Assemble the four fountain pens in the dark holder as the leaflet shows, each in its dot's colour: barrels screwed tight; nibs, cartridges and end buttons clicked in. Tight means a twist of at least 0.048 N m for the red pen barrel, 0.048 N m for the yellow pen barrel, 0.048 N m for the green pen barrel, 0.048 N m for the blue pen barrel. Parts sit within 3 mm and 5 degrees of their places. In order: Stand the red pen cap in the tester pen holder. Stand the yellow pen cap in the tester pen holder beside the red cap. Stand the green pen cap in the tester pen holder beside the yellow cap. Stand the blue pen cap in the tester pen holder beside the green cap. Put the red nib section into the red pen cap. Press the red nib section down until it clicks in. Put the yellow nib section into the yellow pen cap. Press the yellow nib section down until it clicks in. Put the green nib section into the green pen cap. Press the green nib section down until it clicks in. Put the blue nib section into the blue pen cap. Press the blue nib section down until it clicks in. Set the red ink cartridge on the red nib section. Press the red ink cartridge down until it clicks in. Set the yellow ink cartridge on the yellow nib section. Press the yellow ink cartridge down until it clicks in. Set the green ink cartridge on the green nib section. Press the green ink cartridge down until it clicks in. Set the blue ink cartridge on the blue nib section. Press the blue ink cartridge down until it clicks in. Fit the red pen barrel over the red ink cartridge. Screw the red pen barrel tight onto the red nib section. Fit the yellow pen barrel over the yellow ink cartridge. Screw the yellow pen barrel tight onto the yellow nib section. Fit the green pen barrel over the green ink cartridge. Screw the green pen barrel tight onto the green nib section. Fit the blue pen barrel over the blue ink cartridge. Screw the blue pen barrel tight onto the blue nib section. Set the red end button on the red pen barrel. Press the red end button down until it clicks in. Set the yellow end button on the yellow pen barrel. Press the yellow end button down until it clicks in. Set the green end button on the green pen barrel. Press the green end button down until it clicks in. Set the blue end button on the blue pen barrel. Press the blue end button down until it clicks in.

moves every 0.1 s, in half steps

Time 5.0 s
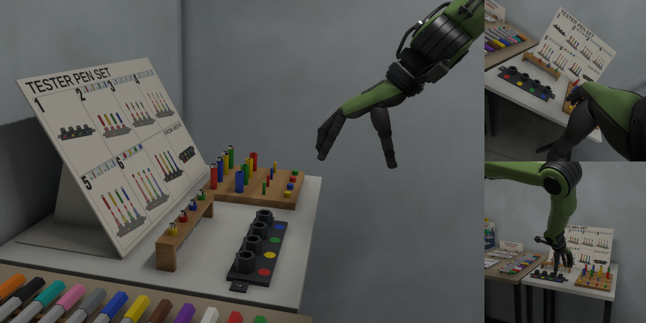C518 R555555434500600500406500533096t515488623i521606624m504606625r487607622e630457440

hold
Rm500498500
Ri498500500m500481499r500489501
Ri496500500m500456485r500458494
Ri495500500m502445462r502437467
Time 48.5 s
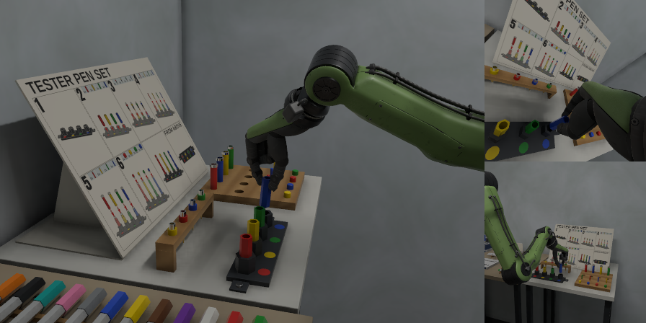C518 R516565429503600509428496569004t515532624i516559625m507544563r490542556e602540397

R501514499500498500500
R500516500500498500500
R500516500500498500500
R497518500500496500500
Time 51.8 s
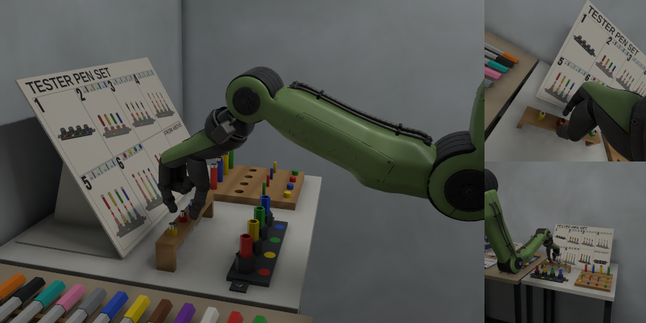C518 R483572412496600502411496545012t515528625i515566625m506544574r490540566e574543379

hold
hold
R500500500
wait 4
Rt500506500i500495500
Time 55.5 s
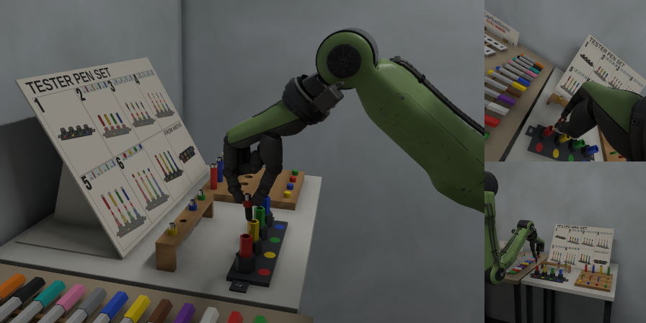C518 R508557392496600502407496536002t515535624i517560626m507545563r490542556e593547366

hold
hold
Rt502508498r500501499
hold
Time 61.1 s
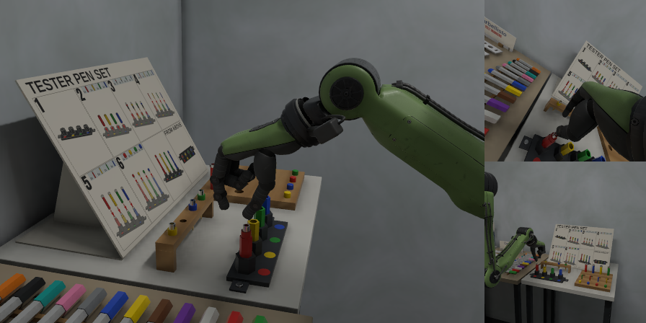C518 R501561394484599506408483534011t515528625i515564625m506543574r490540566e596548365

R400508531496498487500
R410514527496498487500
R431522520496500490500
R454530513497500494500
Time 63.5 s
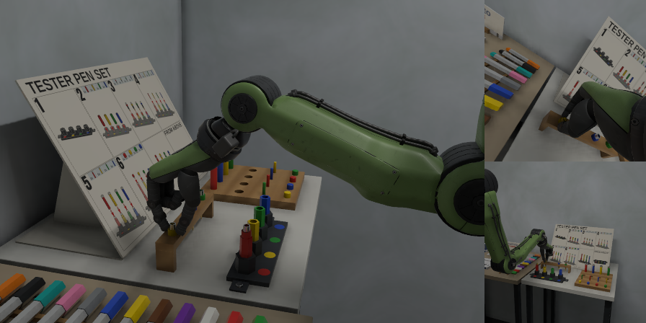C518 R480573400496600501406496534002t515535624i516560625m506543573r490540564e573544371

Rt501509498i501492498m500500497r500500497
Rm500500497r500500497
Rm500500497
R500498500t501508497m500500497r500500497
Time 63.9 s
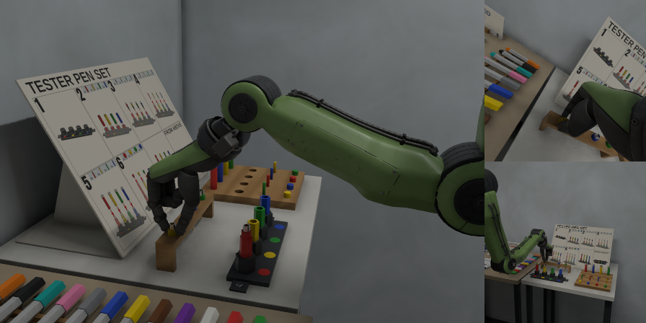C518 R480573400496600501406496534001t515536625i516560625m506544570r490540561e573544371

R500490500
R500476500m500500497r500501497
R500462500
R501452499m500500497
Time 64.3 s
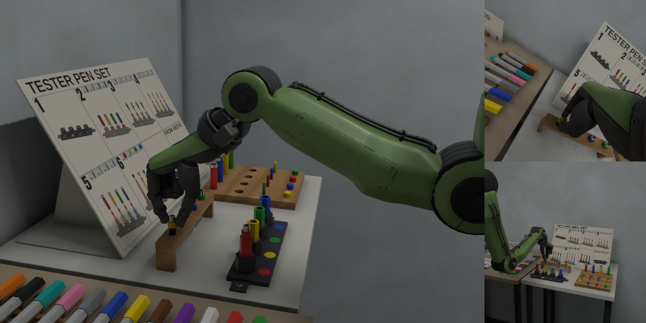C518 R480569400496600502406496534002t515535624i516560625m506544566r490541557e572544372

R506444500m500500497r500501499
R514440500500502500500
R541448506500508500500
R570460511500514500500m500501499r500501499
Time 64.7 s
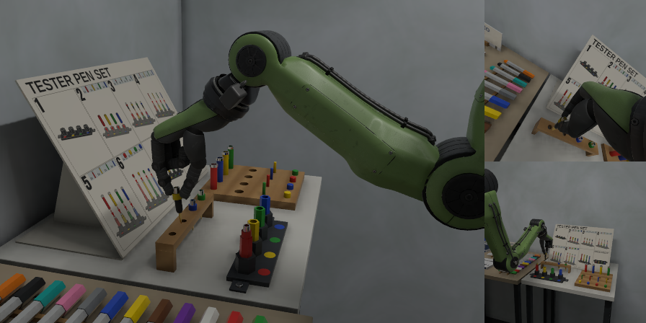C518 R484557400496600502407495536001t515536624i516560626m507544563r490542556e572543373

R596474515499518499500
R604484515499522499500
R596494515499520499500
R579504511500518500500
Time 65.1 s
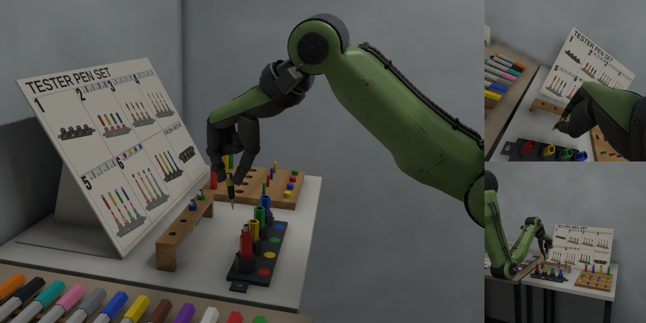C518 R504553403496600502413495548002t515536624i516560626m507545563r490543556e587546378

R549516509
R527524505500506497500
R508518503500502497500
hold
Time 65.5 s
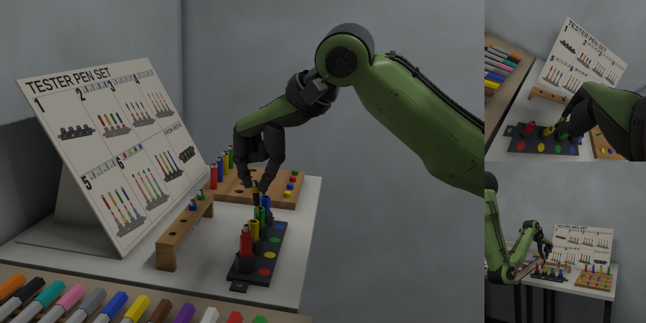C518 R511557405497600502415496553002t515536624i516560626m507545563r490543556e596546379

hold
hold
Rt500507498i501491497
hold
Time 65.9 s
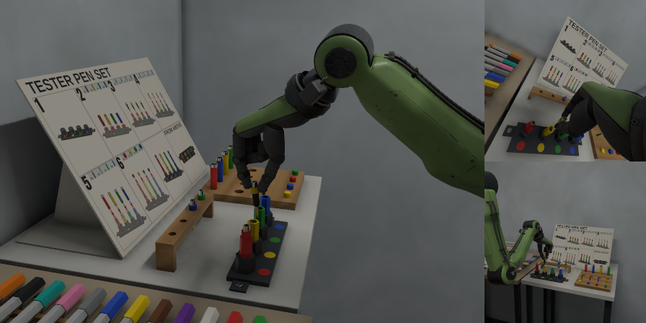C518 R511557405497600502415496553002t515536624i516560625m507545563r490543556e596546379

hold
hold
hold
R496504498
R492508500500498500500
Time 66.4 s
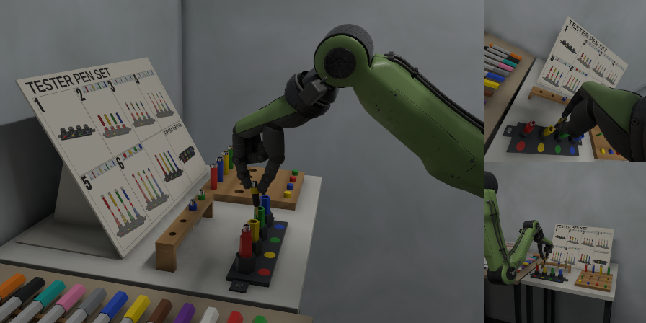C518 R511557405497600502415496553002t515536624i516560625m507545563r490543556e596546379

R494512500
R497516500
R501522499
R504526499500498500500
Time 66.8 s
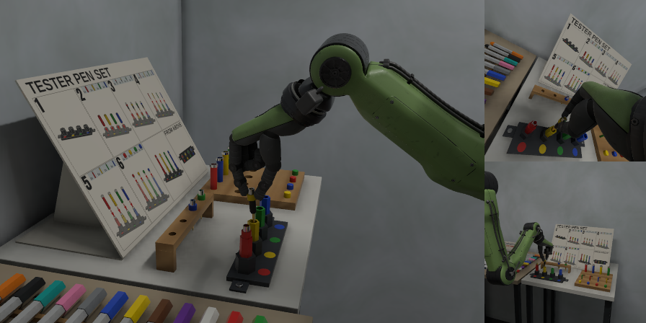C518 R510560405497600502415496552002t515536624i516560625m507545563r490543556e597546378

R504528499
R504528499
R503526500
R501526499501498501500
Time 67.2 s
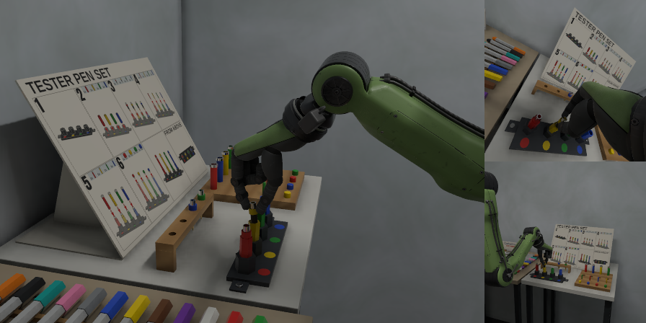C518 R511566404497600502414496551002t515536624i516560625m507545563r490543556e600546377

R500520500
R500514500
hold
Rt502508498
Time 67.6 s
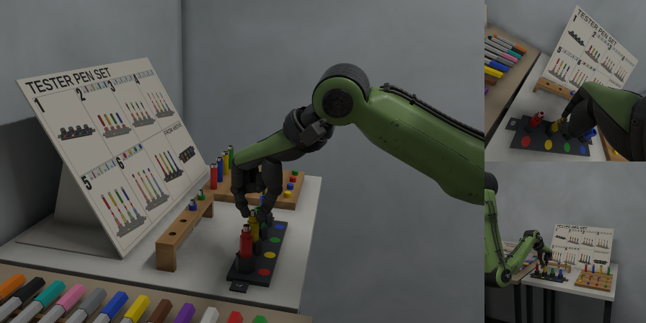C518 R510569404496600503414495550002t514535624i516559625m507545563r490543556e601546376

hold
hold
R500502500t501504499i501496499
Rt499500500i500501500
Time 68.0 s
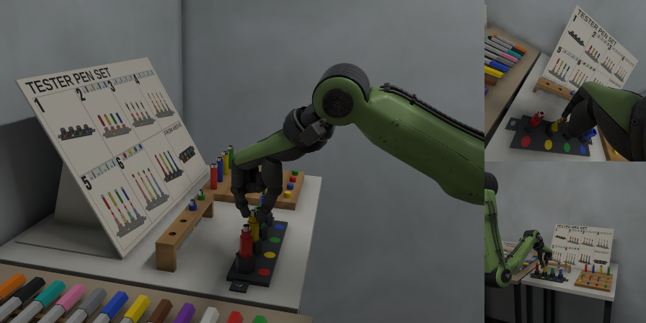C518 R510569404496600503414495550003t515535624i516559625m507545563r490543556e601546376

R500500500t500499500i500502500
R500496500500500500500t500497500i500503500
R501484499504498507500t500497500i499503500
R506474497509494516500t500497500
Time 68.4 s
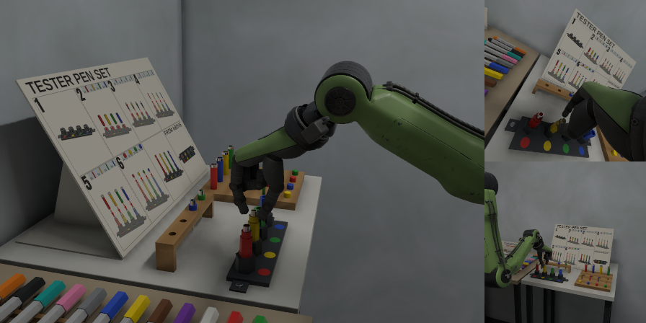C518 R510567404493600504413492549008t515531624i515563625m507545563r490543556e602546376

R513478493511492520500m500499505r500498504
R522486491511490520500t500498500m500499504r500497506
R522500491509492519500m500499507r500497507
R517508492508492514500r500499506
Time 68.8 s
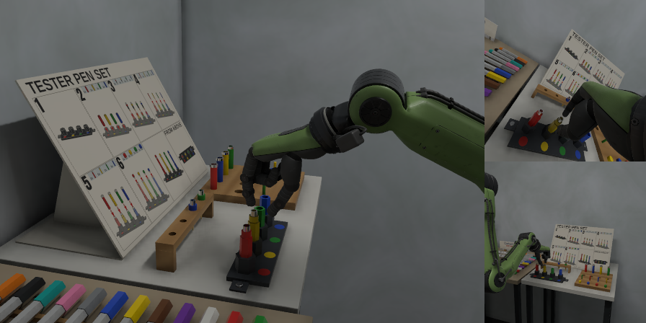C518 R514565403479597511413477543009t514530624i515564625m507543569r490539562e613545375

R509512495m500501504
R503512497501498504500t501500500m500501503
R499512499r500501501
R501514499m499500502
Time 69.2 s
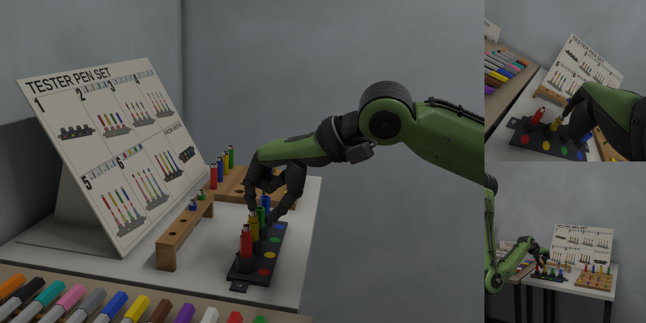C518 R514566403475596512413473541010t515529624i515565626m507544572r490540565e618544375

R503520500500500497500i500499500
R504526502m500500501
R507530502499500496500i501497500
R507532502i501496499
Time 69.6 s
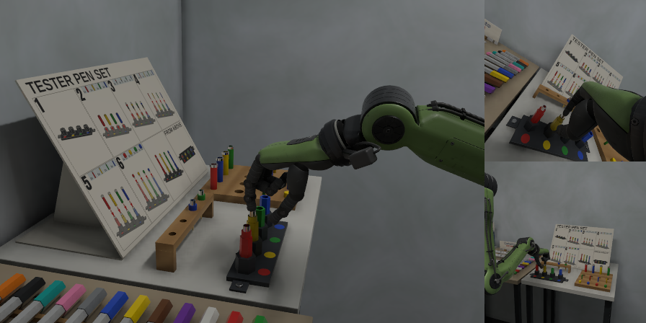C518 R515567403474596512413471540012t515529624i515568626m506544573r490540566e619544375

R504534502
Ri501494499m500499501
Ri501493499
Ri501492500
hold
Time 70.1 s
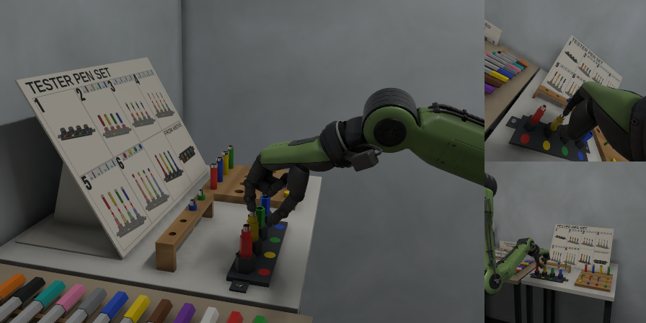C518 R515567403472595512413470540011t515529624i515567626m507543574r490540566e620543375

Ri501491499
hold
Ri502490498
R506530500t500498500i501492499
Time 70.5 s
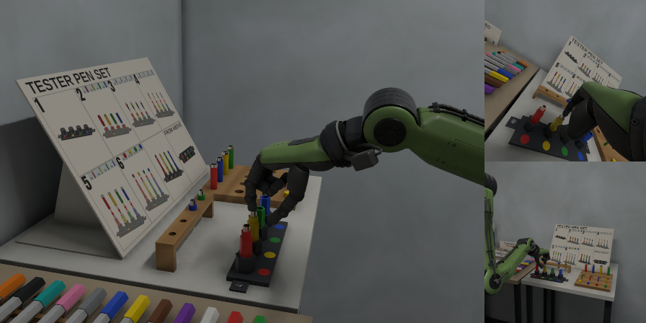C518 R515567403472595512413470540010t515529624i515566625m507543574r490540566e620543375

R506510500495504488500i501493499
R501488501495506486500
R493474510495508488500
R482468516495508491500i501494498
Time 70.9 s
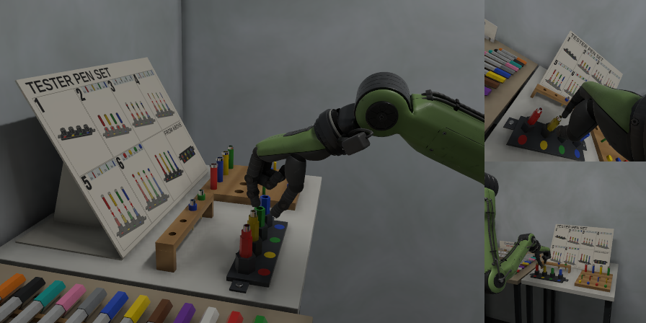C518 R514564404479597511413476544009t515528624i516560625m507543574r490540566e616544376

R468476536496512493500i500503500
R447486558496518490500i499506501
R429494577495522488500
R422502586492522488500
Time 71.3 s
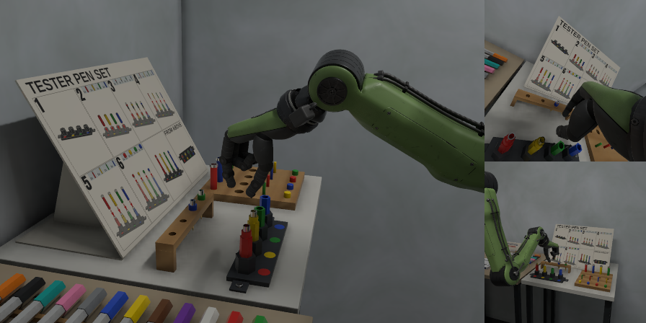C518 R503562416487599509418484555011t515528624i515565625m507543575r490540566e600545384

R422506586493522490500
R428510584493520490500i500501500
R441516572495516491500
R457526554495510494500
